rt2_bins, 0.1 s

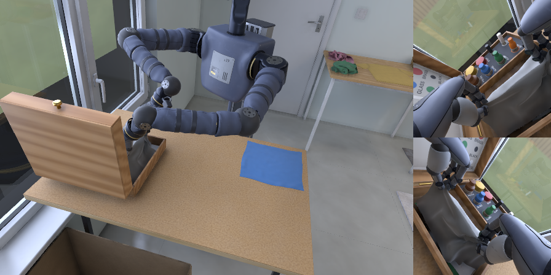R 518 -23 922, 2 3 -100, 81 -59 0, 0, tips 15 42 123, 20 56 125, 4 57 125, -12 52 122, -28 54 109. L 667 58 931, 3 1 -100, -42 91 0, 0, tips 16 -43 122, 20 -56 125, 4 -56 124, -12 -53 122, -28 -55 109. Base. Camera 1036 742 1569, -62 -53 -58, -69 71 9

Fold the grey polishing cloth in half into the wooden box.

0 130 124 126 128 128 128 255 128 128 128 128 128 128 128 128 128 128 128 128 128 128 128 130 126 125 128 128 128 255 128 128 128 128 128 128 128 128 128 128 128 128 128 128 128 128 128 128
